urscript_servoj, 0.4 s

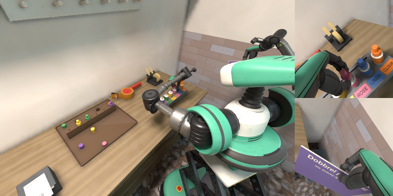R joints 130 87 -73 117 -95 106 -136, 395 -394 343, 0 0 -100, 94 -33 0, 0, tips 15 39 124, 23 52 125, 6 53 125, -10 43 56, -22 42 51. L joints 91 26 -78 98 45 -88 84, 582 13 112, 6 -11 -99, -97 -23 -3, 18, tips 16 -30 124, 24 -64 125, 6 -63 125, -10 -43 56, -22 -42 51. Torso joints 213. Base. Camera -177 538 717, 72 -27 -63, -34 -94 2
servoj([2.2643, 1.5210, -1.2781, 2.0468, -1.6634, 1.8541, -2.3753]) # right
rq_move(255) # right
set_thumb([0.015, 0.039, 0.124]) # right
set_index([0.023, 0.052, 0.125]) # right
set_middle([0.006, 0.053, 0.125]) # right
set_ring([-0.010, 0.043, 0.056]) # right
set_little([-0.022, 0.042, 0.051]) # right
servoj([1.5840, 0.4489, -1.3643, 1.7046, 0.7928, -1.5300, 1.4576]) # left
rq_move(206) # left
set_thumb([0.016, -0.030, 0.124]) # left
set_index([0.024, -0.064, 0.125]) # left
set_middle([0.006, -0.063, 0.125]) # left
set_ring([-0.010, -0.043, 0.056]) # left
set_little([-0.022, -0.042, 0.051]) # left
set_torso([0.213])
set_base([0.000, 0.000, 0.0000])

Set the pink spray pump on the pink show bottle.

set_thumb([0.019, 0.058, 0.116]) # right
set_index([0.020, 0.040, 0.120]) # right
set_middle([0.005, 0.045, 0.121]) # right
set_little([-0.021, 0.042, 0.051]) # right
servoj([1.5384, 0.5168, -1.3445, 1.7876, 0.7391, -1.4528, 1.5235]) # left
rq_move(246) # left
set_thumb([0.017, -0.051, 0.117]) # left
set_index([0.022, -0.050, 0.120]) # left
set_middle([0.006, -0.054, 0.121]) # left
set_ring([-0.011, -0.042, 0.056]) # left
set_little([-0.022, -0.041, 0.052]) # left
set_base([0.000, 0.000, -0.0004])
